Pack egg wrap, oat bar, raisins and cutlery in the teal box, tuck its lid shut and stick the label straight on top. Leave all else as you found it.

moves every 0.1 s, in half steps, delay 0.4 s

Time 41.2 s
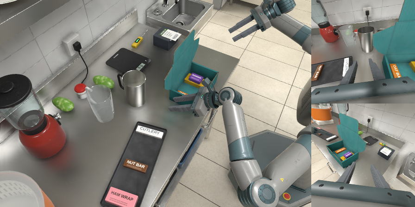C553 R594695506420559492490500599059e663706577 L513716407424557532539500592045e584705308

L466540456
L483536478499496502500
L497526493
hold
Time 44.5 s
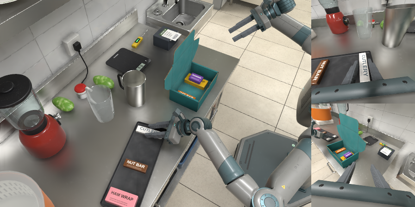C553 R594695506420559492490500600059e663706577 L489741392422556527532500595036e588713304

hold
hold
hold
L503476502
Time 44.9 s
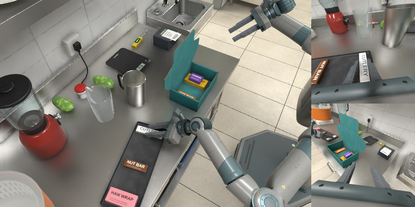C553 R594695506420559492490500600059e663706577 L489741392422557527532499595031e588713304

L507452504
L526424518498504499500
L550410533498506496500
L577410550496510495500
L594418560495512492500
L604430571495514492500e475468529
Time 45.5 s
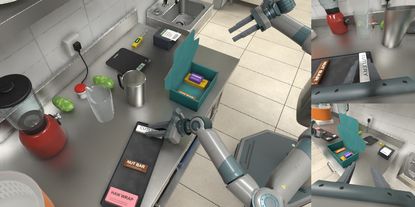C553 R594695506420559492490500600059e663706577 L489737392422557527532499595031e587711304

L607438578495514490500e473468537
L604448587496514491500e462466550
L600456597496512491500
L595470605495512492500
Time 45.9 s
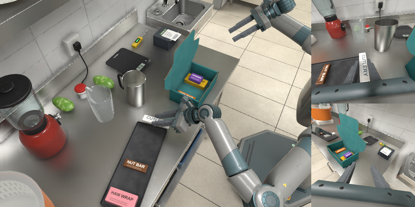C553 R594695506420559492490500600059e663706577 L501723400425559530537500593031e585707307

L590480614495510492500
L582490619497510493500
L576496624497510493500e441482614
L573502625497510493500e447480613
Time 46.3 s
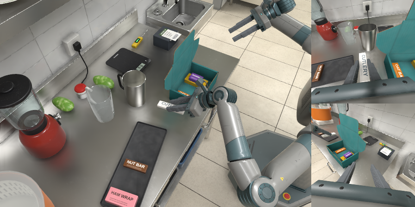C553 R594695506420559492490500600059e663706577 L517715414430564533543500590031e578702315

L572502624499508494500e452480621
L566502611498508496500e461482610
L556502596498506496500
L543500571499506497500
